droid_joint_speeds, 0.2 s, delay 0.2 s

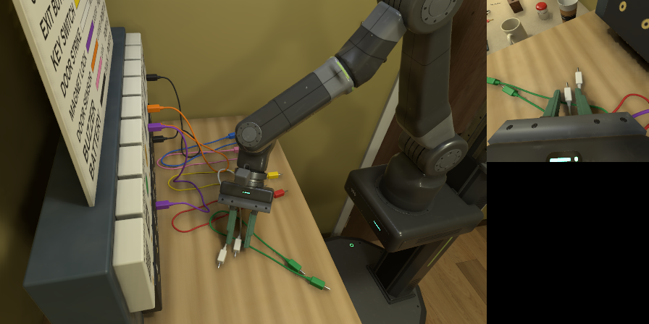R joints -1 38 87 51 46 -95, 594 91 22, 30 56 -77, 88 -48 0, 28. Torso joints 475. Camera 746 486 643, -26 -69 -68, -96 29 7

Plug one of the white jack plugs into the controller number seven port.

[-0.01, 0.00, 0.00, 0.00, 0.00, 0.00, 0.75, 0.000]
